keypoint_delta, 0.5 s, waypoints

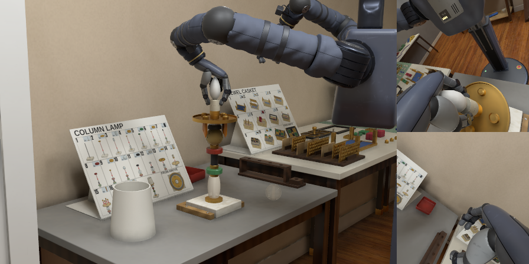R 259 86 1869, 0 100 0, -76 0 65, 50, tips 15 14 124, 24 79 125, 6 79 125, -10 40 67, -21 39 60. L 54 203 1599, 0 100 -1, -99 -1 -11, 23, tips 15 -25 124, 24 -64 126, 6 -63 125, -10 -40 58, -21 -39 53. Base. Camera 560, 0 19 98, 100 0 0

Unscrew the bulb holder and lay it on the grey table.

R500500500503501496496501502t500500500i500500500m500500500r500501499l500500500 L499500499534500480469500522t504478494i498512496m500509497r499499499l500499499 B500500500
